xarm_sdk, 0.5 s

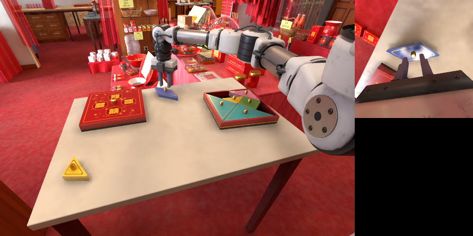R 872 146 67, -1 0 -100, -62 -78 0, 30. Base. Camera 124 294 441, 77 -21 -61, -27 -96 -1
arm.set_servo_cartesian([872.1, 146.2, 67.1, 180.0, 0.4, -38.5])
arm.set_gripper_position(232)
base.move(0.0, 0.0, 0.0)

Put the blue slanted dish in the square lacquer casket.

arm.set_servo_cartesian([872.3, 144.9, 44.2, 180.0, 0.4, -38.5])
base.move(-0.2, -0.1, 0.0)
